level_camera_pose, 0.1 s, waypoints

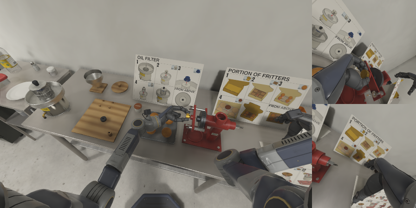R 476 456 246, 0 100 0, 42 0 91, 96, tips 15 -12 123, 21 106 124, 4 106 125, -13 107 122, -28 104 102. L 148 535 372, 97 0 -26, -26 0 -97, 20, tips 15 -29 124, 23 -63 125, 5 -66 125, -10 -42 56, -22 -42 51. Base. Head 0 50. Camera 1527, 0 77 64, 100 0 0
R619614311500600500542500591096t500500500i500500500m500500500r500500500l500500500 L537634343597500474474500403020t500500500i500500500m500500500r500500500l500500500 B500500500 E500500

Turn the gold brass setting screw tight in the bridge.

L537634343597500475477536410024t500502500i500498500m500497500r500501500l501502502 E501500
